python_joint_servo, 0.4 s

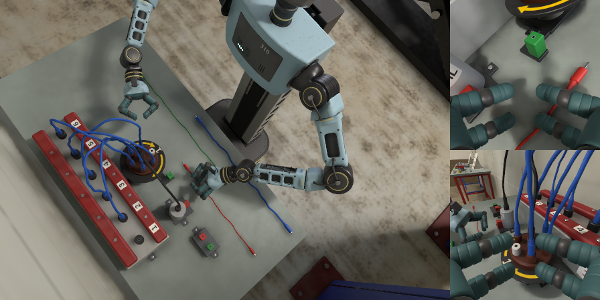R joints 30 58 -53 108 129 -21 15, 503 -82 184, 44 86 -24, 89 -46 -1, 20, tips 18 -18 109, 19 18 109, -19 18 109, -19 -19 109. L joints 23 64 -67 114 1 -23 124, 467 172 29, 67 -43 -60, -69 -65 -31, 20, tips 19 18 109, 19 -18 109, -19 -18 109, -19 18 109. Torso joints 757. Base. Camera 721 334 1263, -33 -14 -93, -76 63 17
right.servo_j([0.520, 1.015, -0.928, 1.892, 2.259, -0.366, 0.268])
right.gripper.move(0.020)
right.move_thumb(0.018, -0.018, 0.109)
right.move_index(0.019, 0.018, 0.109)
right.move_middle(-0.019, 0.018, 0.109)
right.move_ring(-0.019, -0.019, 0.109)
left.servo_j([0.402, 1.124, -1.168, 1.998, 0.025, -0.393, 2.170])
left.gripper.move(0.020)
left.move_thumb(0.019, 0.018, 0.109)
left.move_index(0.019, -0.018, 0.109)
left.move_middle(-0.019, -0.018, 0.109)
left.move_ring(-0.019, 0.018, 0.109)
torso.move(0.757)
base.move(0.000, 0.000, 0.000)

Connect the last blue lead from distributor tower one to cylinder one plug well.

right.servo_j([0.713, 1.086, -1.094, 1.998, 2.039, -0.623, 0.491])
right.gripper.move(0.021)
right.move_thumb(0.018, -0.019, 0.109)
left.servo_j([0.634, 1.313, -1.407, 2.027, 0.458, -0.458, 1.742])
